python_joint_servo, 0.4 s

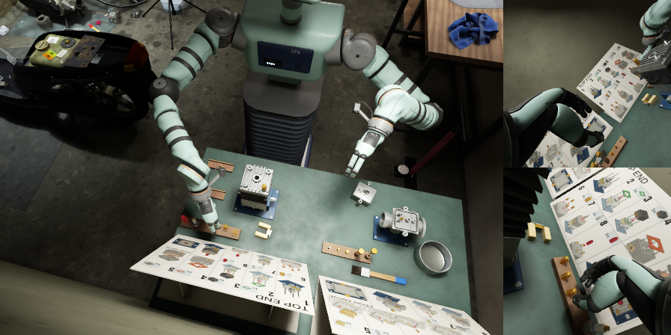R joints 87 42 -69 66 92 -60 32, 688 -99 62, -1 0 -100, 86 50 0, 22, tips 13 22 104, 20 57 105, 6 57 105. L joints 38 64 6 132 84 -92 60, 508 259 242, 41 -13 -90, -86 26 -43, 37, tips 12 -14 105, 17 -64 105, 4 -64 106. Torso joints 185. Base. Camera 933 93 969, -45 -12 -89, -24 97 -1
right.servo_j([1.525, 0.726, -1.205, 1.159, 1.602, -1.047, 0.557])
right.gripper.move(0.022)
right.move_thumb(0.013, 0.022, 0.104)
right.move_index(0.020, 0.057, 0.105)
right.move_middle(0.006, 0.057, 0.105)
left.servo_j([0.671, 1.123, 0.110, 2.299, 1.471, -1.609, 1.050])
left.gripper.move(0.037)
left.move_thumb(0.012, -0.014, 0.105)
left.move_index(0.017, -0.064, 0.105)
left.move_middle(0.004, -0.064, 0.106)
torso.move(0.185)
base.move(0.000, 0.000, 0.000)

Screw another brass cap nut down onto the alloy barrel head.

right.servo_j([1.523, 0.720, -1.206, 1.152, 1.599, -1.042, 0.555])
right.gripper.move(0.023)
left.move_middle(0.004, -0.064, 0.105)
